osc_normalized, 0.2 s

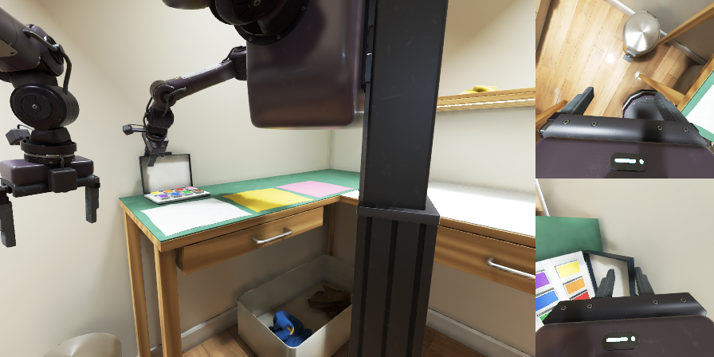R 715 -145 943, 66 -26 -70, 66 -25 71, 36. L 434 281 872, 18 0 -98, 0 -100 0, 110. Base. Camera -93 490 1031, 43 -89 -17, -90 -44 0

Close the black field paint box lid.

[-0.100, 0.039, 0.005, 0.000, 0.000, 0.000, 0.36, 0.000, 0.000, 0.000, 0.000, 0.000, 0.000, -1.00, 0.000, 0.000, 0.000]
